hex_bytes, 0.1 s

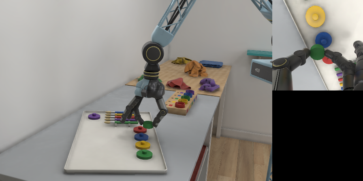R 66 431 1166, -1 100 -1, -94 -1 34, 34, tips 0 -30 176, 30 98 175, 0 27 178, -30 95 177. Base. Camera 510, 1 25 97, 100 -4 0

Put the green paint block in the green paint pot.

68A7DB7F57F67ED819DF6800800800800800800800800800800800800800800800
